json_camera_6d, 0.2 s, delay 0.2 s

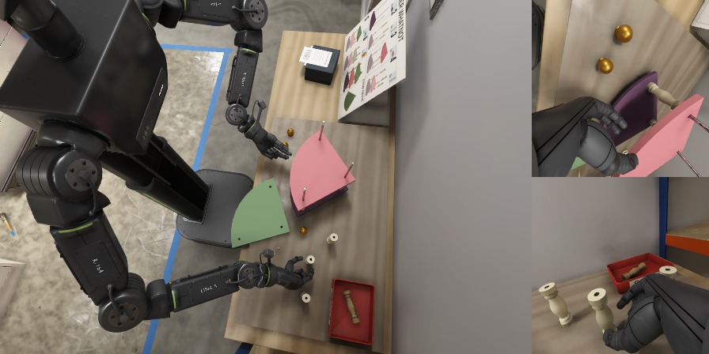R 122 270 831, 62 -29 73, 68 67 -30, 20, tips 13 17 104, 13 62 105, 6 36 62, -8 34 55, -18 33 50. L 68 -82 889, 78 51 -36, -19 -36 -92, 35, tips 12 -15 104, 20 -63 106, 5 -63 105, -8 -34 55, -18 -33 50. Base. Camera 941, -8 -34 -94
{"right": {"position": [0.122, 0.270, 0.831], "rotation": [0.404, -0.680, -0.612, 0.676, 0.672, -0.301], "gripper": 0.020, "thumb": [0.013, 0.017, 0.104], "index": [0.013, 0.062, 0.105], "middle": [0.006, 0.036, 0.062], "ring": [-0.008, 0.034, 0.055], "little": [-0.018, 0.033, 0.050]}, "left": {"position": [0.068, -0.082, 0.889], "rotation": [0.596, -0.782, 0.181, -0.188, -0.355, -0.916], "gripper": 0.035, "thumb": [0.012, -0.015, 0.104], "index": [0.020, -0.063, 0.106], "middle": [0.005, -0.063, 0.105], "ring": [-0.008, -0.034, 0.055], "little": [-0.018, -0.033, 0.050]}, "base": [0.000, 0.000, 0.000]}

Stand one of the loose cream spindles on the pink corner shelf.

{"right": {"position": [0.135, 0.263, 0.846], "rotation": [0.404, -0.681, -0.611, 0.676, 0.672, -0.302], "gripper": 0.013, "thumb": [0.013, 0.021, 0.104], "index": [0.013, 0.057, 0.106], "middle": [0.005, 0.036, 0.063], "ring": [-0.008, 0.034, 0.056], "little": [-0.018, 0.033, 0.051]}, "left": {"position": [0.068, -0.082, 0.889], "rotation": [0.596, -0.782, 0.182, -0.188, -0.356, -0.915], "gripper": 0.036, "thumb": [0.013, -0.015, 0.104], "index": [0.020, -0.064, 0.106], "middle": [0.005, -0.064, 0.105], "ring": [-0.008, -0.034, 0.055], "little": [-0.018, -0.033, 0.049]}, "base": [0.000, 0.000, 0.000]}
